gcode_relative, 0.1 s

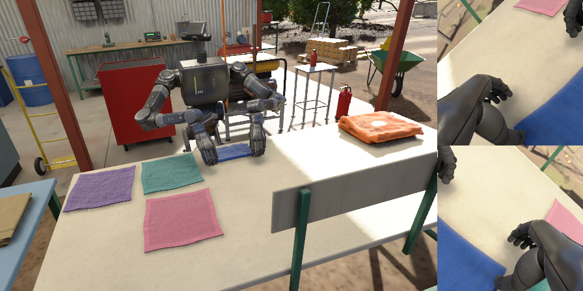R 578 -110 846, -7 7 -100, 98 20 -5, 65, tips 15 7 124, 21 87 125, 4 87 125, -13 87 122, -28 89 109. L 578 106 844, -7 -7 -99, -98 21 6, 64, tips 15 -7 125, 21 -86 125, 4 -87 125, -12 -87 122, -28 -89 109. Base. Camera 1652 -327 1516, -85 21 -48, 27 96 -6

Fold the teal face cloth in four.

T1 G91 G1 X-10.6 Y-0.2 Z19.5 A-0.5 B-0.6 C-0.1 S65.2
T2 G91 G1 X-10.5 Y0.7 Z19.3 A0.4 B-0.6 C0.0 S64.5
